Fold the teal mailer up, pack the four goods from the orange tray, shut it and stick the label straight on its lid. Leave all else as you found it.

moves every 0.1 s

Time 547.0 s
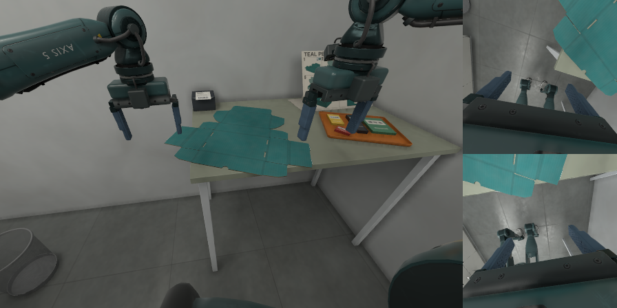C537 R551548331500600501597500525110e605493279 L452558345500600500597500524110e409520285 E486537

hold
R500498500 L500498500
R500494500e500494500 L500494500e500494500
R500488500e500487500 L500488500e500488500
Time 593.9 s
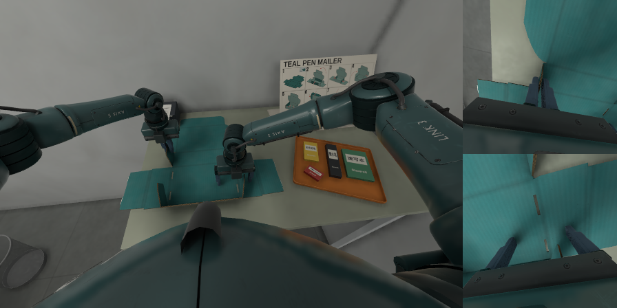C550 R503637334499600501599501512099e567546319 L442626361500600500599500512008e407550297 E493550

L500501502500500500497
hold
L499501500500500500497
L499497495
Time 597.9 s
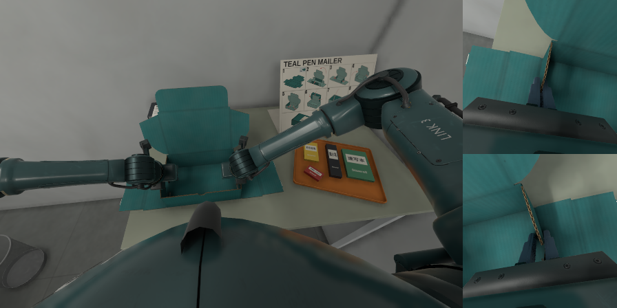C550 R505635342495588547599500512017e569544319 L445631335495587550599500511002e385553279 E493550

R502507500500500500493 L499507501500499500500
L499507501499499500500
R503507500500500499496
hold
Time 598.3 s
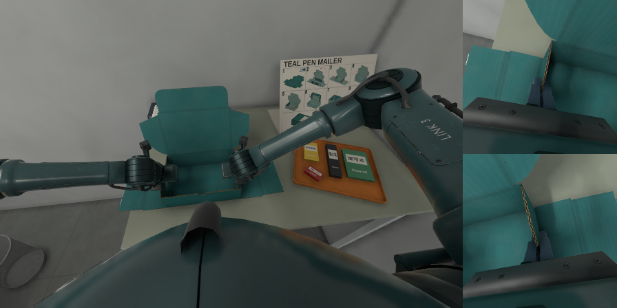C550 R505635342494588547599500512004e569544319 L445631335495587550599500511002e385554279 E493550

R502507500500500500497
hold
hold
R502507500499500499504
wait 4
R503510500 L499507501499500500520
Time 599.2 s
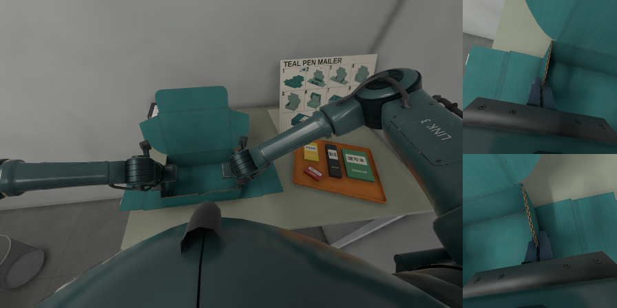C550 R505635342494588547599500512003e569544319 L445631335495587550599500511002e385554279 E493550

R502512500 L499503500498500500500
L499484494494499499500e497484501
Re496504500 L498463488490498498496e491472497
R503512500 L482461486486495498493
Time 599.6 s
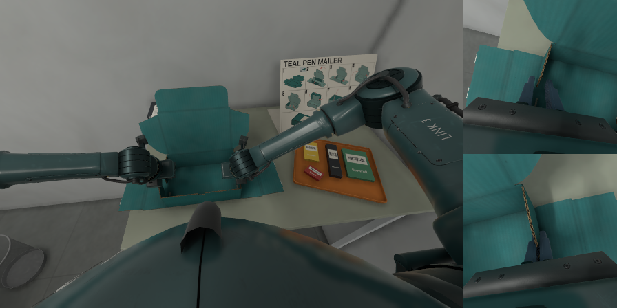C550 R505635342494588547599500512003e569544319 L444624332495590543599500513018e383547278 E493550

L465474486484491497500
L452491488485487496495
L447506490486485497500
L448520492490486498497
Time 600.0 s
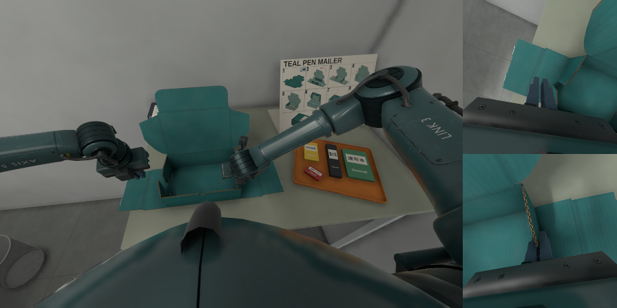C550 R505635342494588547599500512003e569544319 L426618326494597522596499529006e375542267 E493550

L452528492494487498500
L457529492496489498497
L464525493497491499500
L475518496498493500500
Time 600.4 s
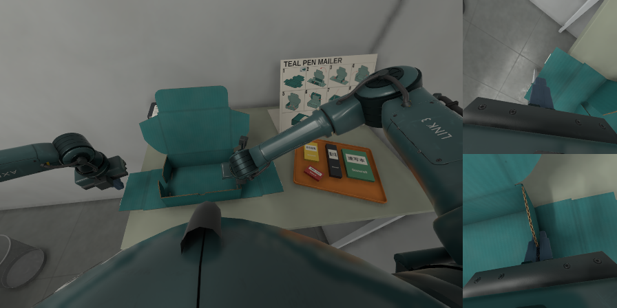C550 R505635342494588547599500512003e569544319 L407629323494599514589499545000e371544259 E493550

L485511498499496500500
L493505500499498500500
L498502501
hold
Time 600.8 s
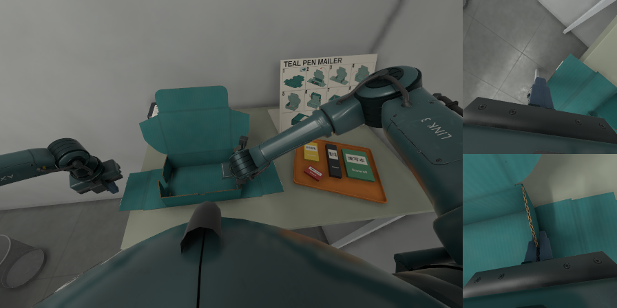C550 R505635342494588547599500512003e569544319 L403632322493599512587500549000e371545258 E493550

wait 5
L501500501
hold
hold
hold
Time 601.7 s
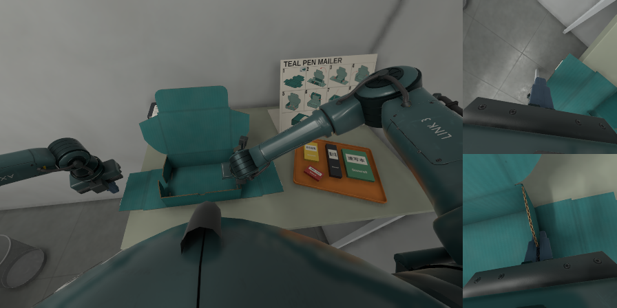C550 R505635342494588547599500512003e569544319 L403632322493599512587500549000e371545258 E493550

L517487508497505499500
L535473514494510497500e510489525
L544467516492512497500e514488531
L543470516492512497500e517490532
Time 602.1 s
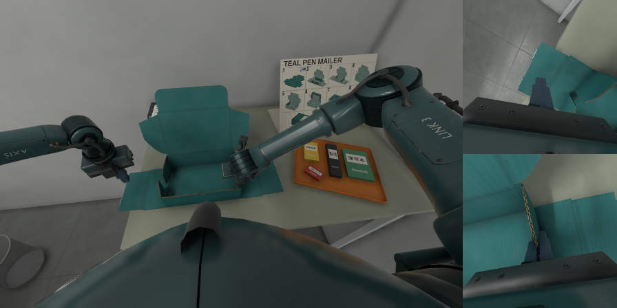C550 R505635342494588547599500512003e569544319 L418621327498600505593500536000e374542266 E493550

L545478518494513498500
L548487520497514499500
L551495521498514499500
L547501520499512499500
